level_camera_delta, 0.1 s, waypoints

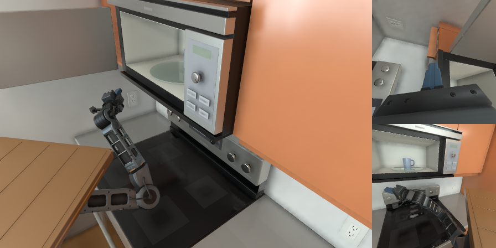R -316 501 1079, 2 -10 99, -42 -90 -8, 0. Camera 944, 1 53 85, 100 -2 0

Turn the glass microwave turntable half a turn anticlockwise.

R503482500515513520500
